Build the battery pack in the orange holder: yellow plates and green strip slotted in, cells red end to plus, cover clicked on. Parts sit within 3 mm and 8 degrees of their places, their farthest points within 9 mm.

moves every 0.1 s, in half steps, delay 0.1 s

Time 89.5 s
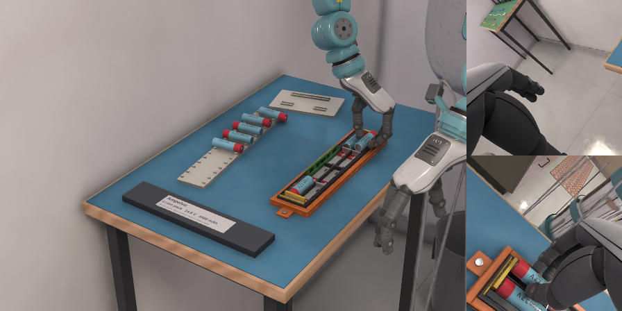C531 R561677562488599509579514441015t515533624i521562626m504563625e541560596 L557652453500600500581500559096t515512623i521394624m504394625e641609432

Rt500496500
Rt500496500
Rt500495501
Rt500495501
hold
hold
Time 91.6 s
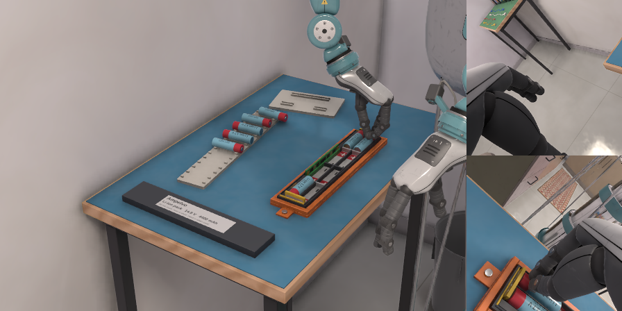C531 R564677565500600500580500441000t515540625i521549625m504548623e544561597 L557652453500600500581500559096t515512623i521394624m504394625e641609432

R496512502
R496510502t501509497i500495498
R496500502
R496488502t501508497m500502501
R492476502500496500500t501503498i500501500m500505501
R486470500500490500500t501493500i501513503m500511501
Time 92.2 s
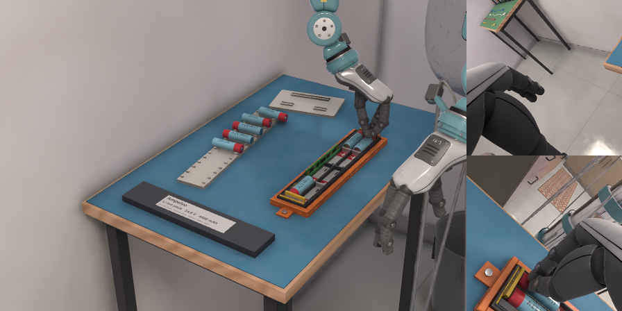C531 R563675566500600500581500441000t514540625i521547625m504549624e543560597 L557652454500600500581500559096t515512623i521394624m504394625e641609432

R472480499500480500500t501487500i500519501m500516501
R458492500499470497500t501488500i500518501m500515501
R448500501501464498500i500512499
R442500502500462500500i500506499m500504500
R441500501500460500500
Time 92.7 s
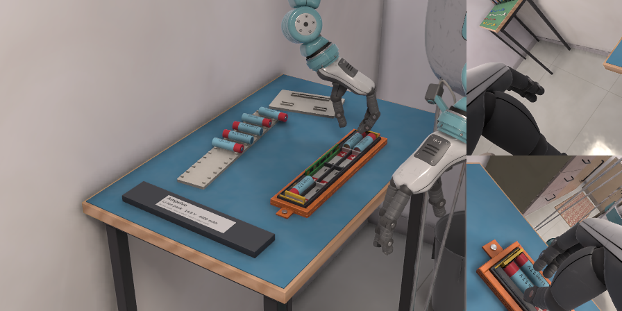C531 R553671566500600500593500462025t515527624i521567626m504568626e538557596 L557652454500600500581500559096t515512623i521394624m504394625e641609432

R441500501500460500500
R442500499501460498500
R442500499501462498500
R441500501500462500500
R442502499500460500500
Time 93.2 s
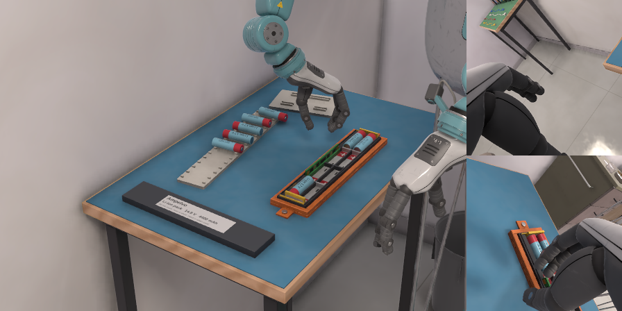C531 R535671566502600500600499502027t515526624i521568625m504568625e535564590 L557652453500600500581500559096t515512623i521394624m504394625e641609432

R442502499500460500500
R441500501502462501500
R441500501502462501500
R442500499500460500500
R442500499500460500500
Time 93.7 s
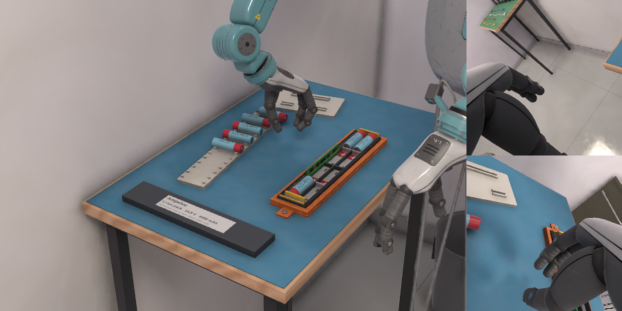C531 R519671566502600500592498538027t515526624i521568625m504568625e531571583 L557652454500600500581500559096t515512623i521394624m504394625e641609432

R442500499503460499500
R441500501503462499500
R442500499500462500500
R442500499500460500500
R443500500502460501500
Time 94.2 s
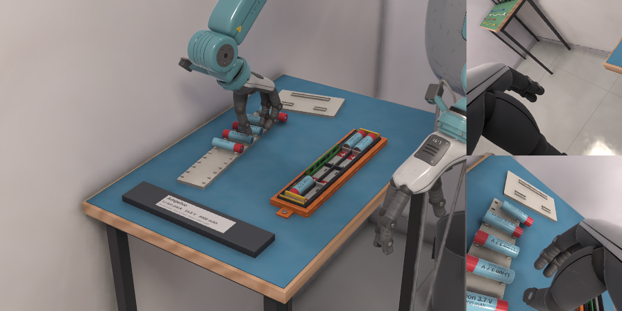C531 R504671566502600502572497569027t515526624i521568625m504568625e527575574 L557652454500600500581500559096t515512623i521394624m504394625e641609432

R446500500502462501500
R451500500500466500500
R465500499500474500500
R478500501502484501500
R490500501
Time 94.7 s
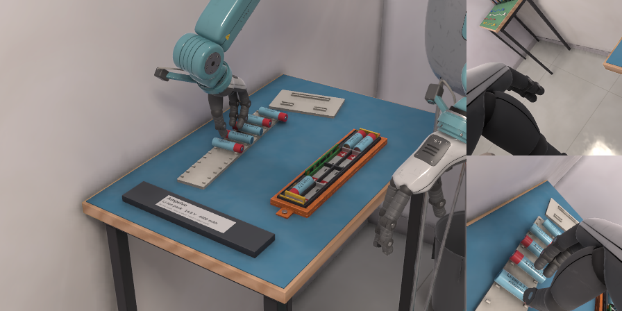C531 R493671566502600503551496586027t515526624i521568625m504568625e524576569 L557652453500600500581500559096t515512623i521394624m504394625e641609432

R496500500499498502500
hold
hold
R502510501
R503522499
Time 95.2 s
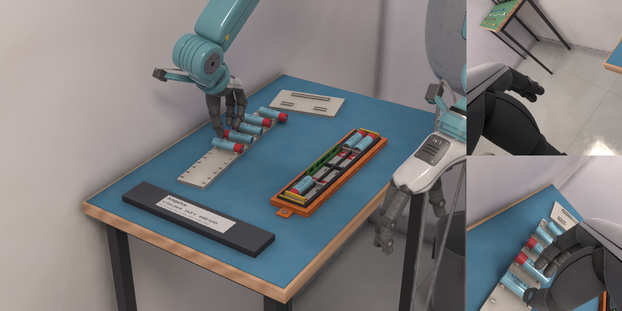C531 R492672566501600503550497586027t515526624i521568625m504568625e524576569 L557652454500600500581500559096t515512623i521394624m504394625e641609432

R502530497
R499532497
R500526500
R500516500
R500510500
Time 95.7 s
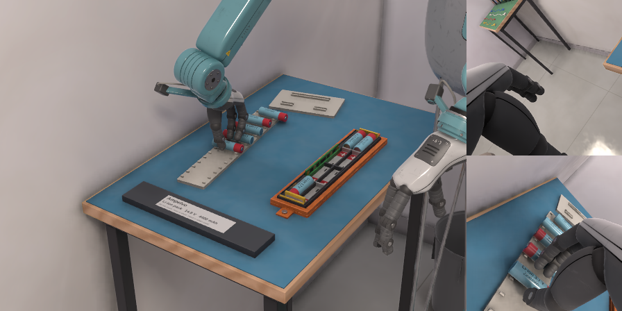C531 R492679566501600503550497586027t515526624i521568625m504568625e525581564 L557652453500600500581500559096t515512623i521394624m504394625e641609432

R500508500
R500504500
hold
Rt500503500i500497500m500498500
R500502500t500505500i500495500m500496500
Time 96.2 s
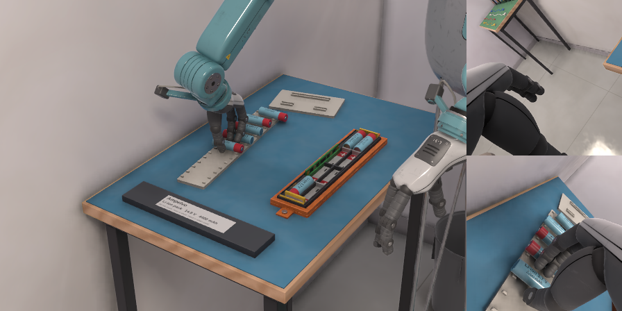C531 R492679566501600503550497586026t515526624i521567625m504567625e525582563 L557652453500600500581500559096t515512623i521394624m504394625e641609432

Rt500505500i500495500m500496500
Rt500504500i500494500m500496500
Rt500504500i500494500m500496500
Rt500504500i500496500m500496500
Rt500499500i500500499m500495500
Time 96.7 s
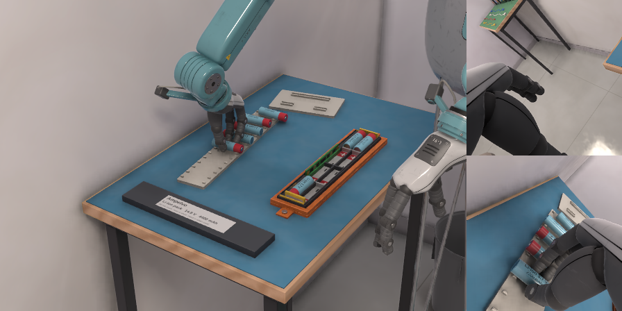C531 R492680566501600503550497586015t515531625i521561626m504561626e525582563 L557652454500600500581500559096t515512623i521394624m504394625e641609432

Rt500503499i500496499m500500499
Rt500508498i499493498m500499499
Rt501512497i499491498m500499499
Rm500497499
Rt501511497
Ri500491497
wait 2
R500488500
R500476500
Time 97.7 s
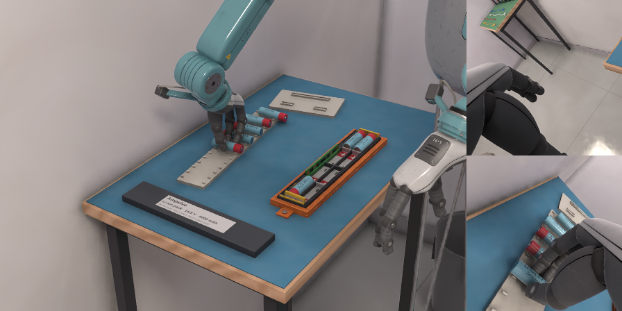C531 R492679566501600503550497586013t515532625i522559626m504561625e525581563 L557652453500600500581500559096t515512623i521394624m504394625e641609432

R502464501500502500500
R504458498500506500500
R509470489500518500500
R517488480497530501500
R526500469496536502500
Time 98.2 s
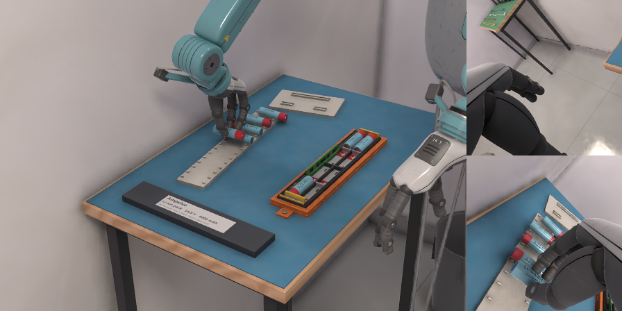C531 R494671563501600502561498579013t515532625i522559626m504561625e524576569 L557652453500600500581500559096t515512623i521394624m504394625e641609432

R531500465496538502500
R533500462496538502500
R531500461496538502500
R533500462498540503500
R533500462498540503500
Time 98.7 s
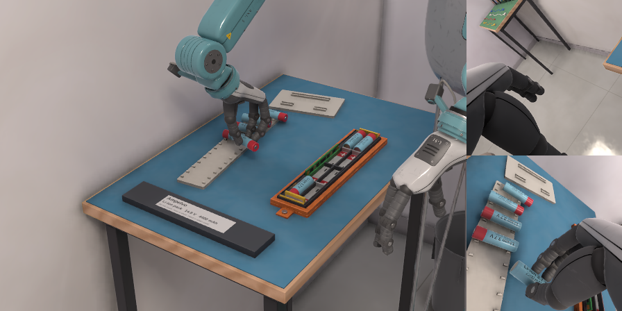C531 R503671553498600499585502553013t515532625i522559626m504561625e526578570 L557652453500600500581500559096t515512623i521394624m504394625e641609432

R533500462498540503500
R533500462498538503500
R533500462498538503500
R533500462498538503500
R533500462498540503500e518508513
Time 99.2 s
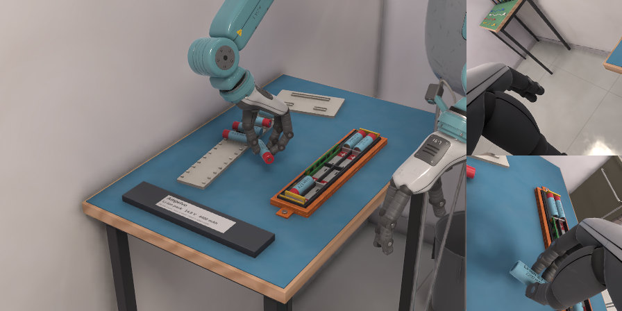C531 R512671543494600499598506519013t515532625i522559626m504561625e529578573 L557652453500600500581500559096t515512623i521394624m504394625e641609432

R533500462498540503500
R534500460500538504500
R532500459501538503500
R533500462501540503500
R533500462500540504500
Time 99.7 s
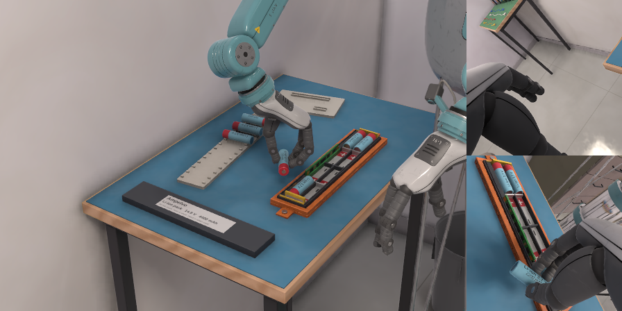C531 R520671532491600503598510482013t515532625i522559626m504561625e534580577 L557652453500600500581500559096t515512623i521394624m504394625e641609432

R533502462500538504500t502511496
R531504461501538503500
R530504462501540503500
R528504466501538503500
R520504475501530503500
